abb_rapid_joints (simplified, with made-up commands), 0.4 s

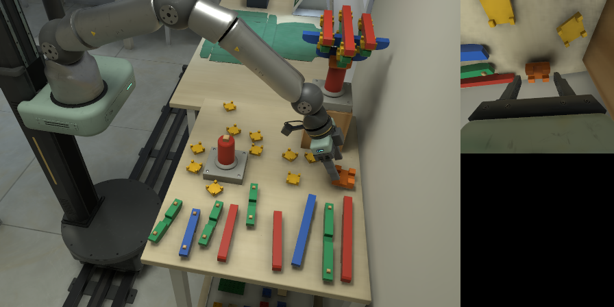R joints 7 61 2 65 -2 24 1, 810 -82 808, 49 -5 -87, 10 100 0, 68. Torso joints 486. Base. Camera 663 -810 1524, -14 70 -70, 98 20 1
MoveAbsJ [7.2,61.4,1.9,64.7,-2.4,24.5,0.7], v10, fine, tool0;
g_MoveTo 68.0;
Set_torso [485.5];
Set_base [0.0,0.0,0.0];

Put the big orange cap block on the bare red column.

MoveAbsJ [6.9,62.3,1.5,63.7,-2.5,24.2,1.0], v20, fine, tool0;
